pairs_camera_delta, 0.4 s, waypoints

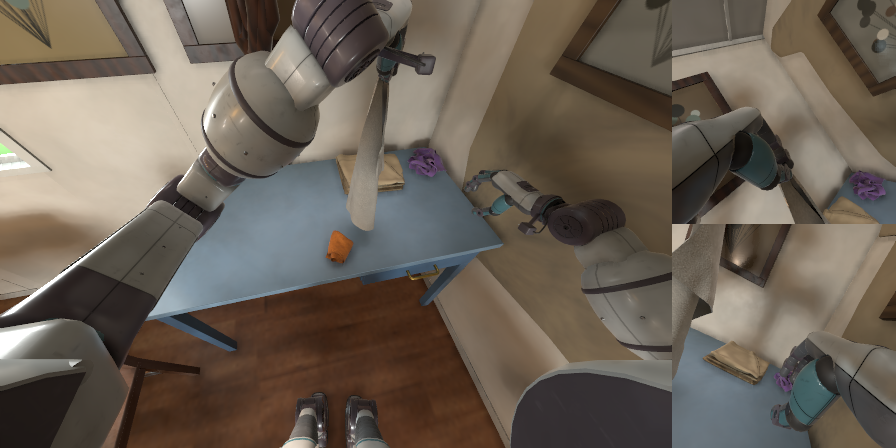R 420 -76 679, -21 18 96, -12 -98 16, 50, tips 21 23 153, 30 93 155, 5 93 154. L 108 -317 455, 23 2 97, -28 96 5, 0, tips 20 -47 154, 30 -59 154, 5 -63 155. Base. Head 0 52. Camera 1542, 0 -61 -79

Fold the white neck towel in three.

R: position x=-34 y=-2 z=-7 rotation rx=+2.6 ry=-8.6 rz=+12.5 grip=+2 thumb thumb_x=+0 thumb_y=-1 thumb_z=+0 index index_x=+0 index_y=+1 index_z=+0 middle middle_x=+0 middle_y=+1 middle_z=+0 | L: position x=-3 y=-10 z=-14 rotation rx=-0.5 ry=-1.4 rz=-1.1 thumb thumb_x=+2 thumb_y=-10 thumb_z=-3 index index_x=+0 index_y=+5 index_z=-2 middle middle_x=+0 middle_y=+4 middle_z=-2 | base forward=+0 left=+0 turn_left=+0.0 | head pan=+0.1 tilt=+0.0
